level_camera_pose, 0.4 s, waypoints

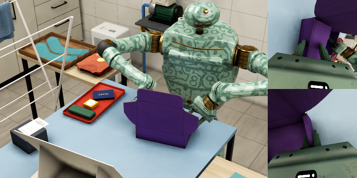R 1 1166 1488, -14 92 -36, -93 -1 36, 9. L 212 1106 1440, -65 76 -4, -73 -62 28, 46. Base. Camera 1186, -1 54 84, 100 2 0
R500792622486592464407499536009 L553777610435576496427438528046 B500500500

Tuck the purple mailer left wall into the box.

R501792622485592463407499536008 L550781611455589489414461533045
